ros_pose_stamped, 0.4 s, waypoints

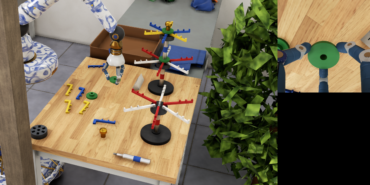R 530 109 78, 0 0 -100, 100 10 0, 51, tips 0 -34 148, 29 17 148, -29 16 148. Base. Camera 1036 -1544 1132, -18 82 -55, 96 27 7
pose: {position: {x: 0.5297, y: 0.1089, z: 0.0782}, orientation: {x: 0.671, y: 0.741, z: 0.000, w: 0.001}}
gripper: {position: 0.0513}
thumb: {thumb_x: 0.0000, thumb_y: -0.0336, thumb_z: 0.1475}
index: {index_x: 0.0295, index_y: 0.0167, index_z: 0.1478}
middle: {middle_x: -0.0293, middle_y: 0.0164, middle_z: 0.1480}
base: {forward: 0.0000, left: 0.0000, turn_left: 0.000}

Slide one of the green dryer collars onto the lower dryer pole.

pose: {position: {x: 0.5542, y: 0.0002, z: 0.1860}, orientation: {x: 0.680, y: 0.733, z: 0.003, w: -0.002}}
gripper: {position: 0.0366}
thumb: {thumb_x: 0.0000, thumb_y: -0.0305, thumb_z: 0.1468}
index: {index_x: 0.0247, index_y: 0.0138, index_z: 0.1464}
middle: {middle_x: -0.0242, middle_y: 0.0136, middle_z: 0.1463}
